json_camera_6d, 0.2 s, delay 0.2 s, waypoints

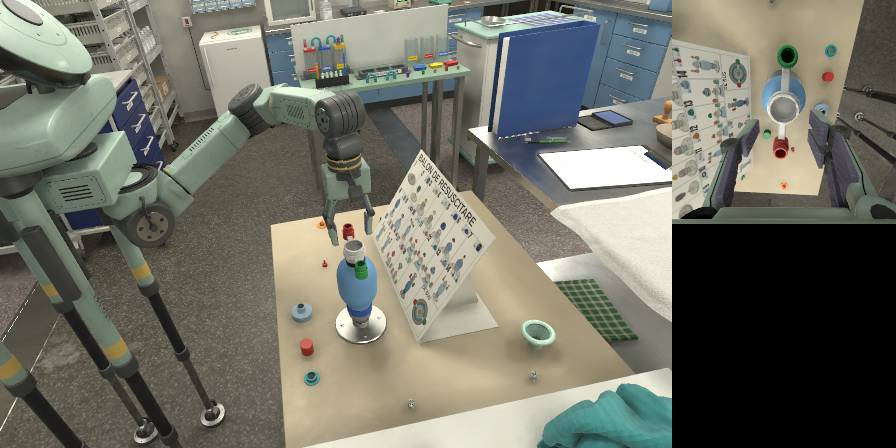R 30 12 862, 9 82 57, -97 21 -14, 62. Base. Camera 767, -10 -82 -57
{"arm": {"position": [0.030, 0.012, 0.862], "rotation": [0.231, 0.535, -0.813, -0.968, 0.207, -0.139], "gripper": 0.062}, "base": [0.000, 0.000, 0.000]}

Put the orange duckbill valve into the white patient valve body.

{"arm": {"position": [0.016, -0.010, 0.913], "rotation": [0.363, 0.501, -0.786, -0.927, 0.280, -0.250], "gripper": 0.062}, "base": [0.000, 0.000, 0.000]}
